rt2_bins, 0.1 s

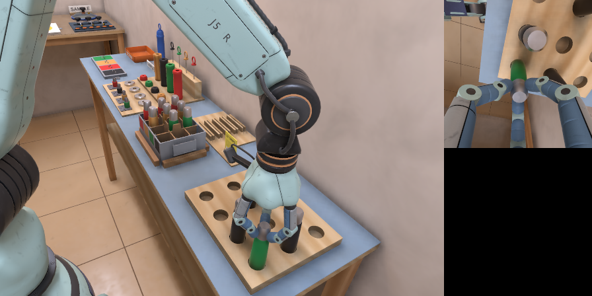R 254 -296 98, 0 0 -100, 79 -61 0, 19, tips 0 -16 146, 16 10 146, -15 9 146. Base. Camera -93 -438 518, 68 47 -57, 60 -80 5

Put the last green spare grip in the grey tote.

0 128 128 128 128 128 128 249 128 129 127 127 127 127 129 127 127 128 128 128
